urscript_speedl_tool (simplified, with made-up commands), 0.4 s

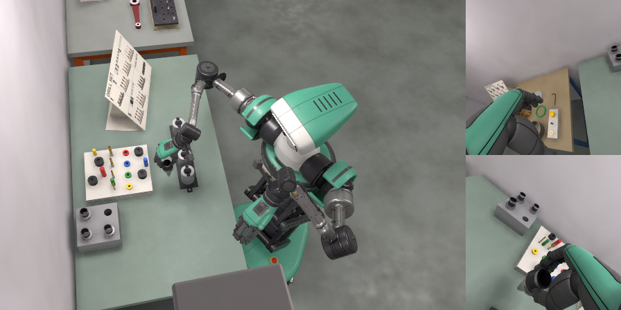R -153 1619 938, 1 100 1, -98 1 -20, 24, tips 15 26 124, 24 66 126, 6 64 125, -10 43 56, -22 42 51. L 155 1298 544, 1 100 0, 75 -1 66, 96, tips 15 12 123, 21 -106 124, 4 -106 125, -13 -107 122, -28 -104 102. Base. Camera 1834, 7 85 52, 100 -8 0

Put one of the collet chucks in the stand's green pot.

right: speedl(in_tool([0.000, -0.002, -0.001, 0.00, 0.00, 0.00]), a=5)
right: rq_move(232)
right: set_thumb([0.000, 0.000, 0.000])
right: set_index([0.000, 0.000, 0.000])
right: set_middle([0.000, 0.000, 0.000])
right: set_ring([0.000, 0.000, 0.000])
right: set_little([0.000, 0.000, 0.000])
left: speedl(in_tool([-0.001, 0.003, -0.001, 0.00, 0.00, 0.00]), a=5)
left: rq_move(0)
left: set_thumb([0.000, 0.000, 0.000])
left: set_index([0.000, 0.000, 0.000])
left: set_middle([0.000, 0.000, 0.000])
left: set_ring([0.000, 0.000, 0.000])
left: set_little([0.000, 0.000, 0.000])
set_base([-0.179, 0.054, -0.001])
